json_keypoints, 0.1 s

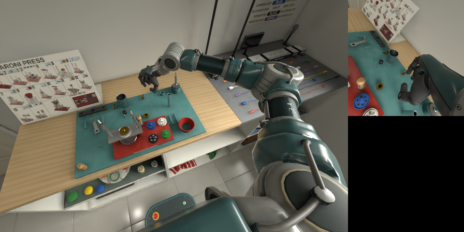R 596 -81 189, -5 18 -98, 87 50 5, 14, tips 17 26 106, 17 67 108, 6 43 74, -10 40 66, -21 39 60. Base. Camera 121 -29 642, 53 -20 -83, -36 -93 0
{"arm": {"points": [602.0, -103.0, 307.3, 581.2, -89.6, 188.6, 610.9, -72.6, 190.3], "thumb": [17.4, 26.0, 106.2], "index": [17.2, 67.3, 107.6], "middle": [6.5, 43.1, 73.6], "ring": [-9.7, 39.8, 66.4], "little": [-21.0, 38.8, 59.7]}, "base": [0.0, 0.0, 0.000]}

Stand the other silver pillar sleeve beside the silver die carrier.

{"arm": {"points": [603.9, -149.6, 283.7, 583.2, -136.2, 165.0, 612.9, -119.2, 166.7], "thumb": [17.4, 25.9, 106.2], "index": [17.0, 67.2, 107.6], "middle": [6.5, 43.1, 73.8], "ring": [-9.8, 39.7, 66.3], "little": [-20.8, 38.7, 59.7]}}
